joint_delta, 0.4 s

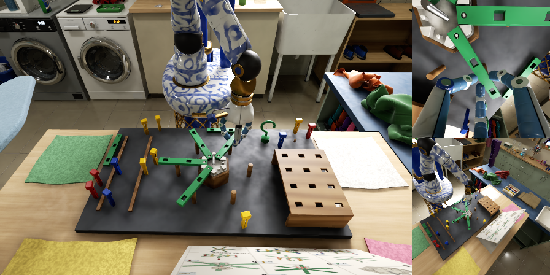R joints 5 27 37 118 -28 43 -128, 418 164 88, 1 -4 -100, -100 4 -1, 19, tips 0 -16 146, 22 12 147, -11 4 146. Torso joints 532. Base. Camera 966 90 614, -73 -2 -69, -2 100 -1

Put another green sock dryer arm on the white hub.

R500500500500500500500503t500498500i502501500m498501500 B500500500
